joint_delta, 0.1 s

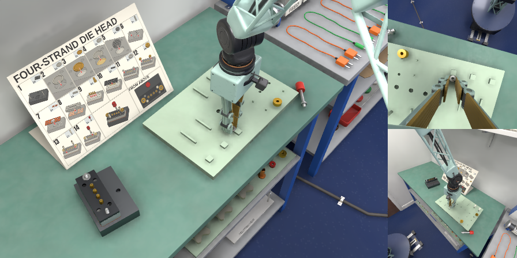R joints 20 49 103 -1 29 -28, 762 -273 43, 0 0 -100, -13 99 0, 20. Torso joints 148. Camera 294 377 1041, 42 -44 -79, -72 -69 0

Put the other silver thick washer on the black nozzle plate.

R500497500499503501480
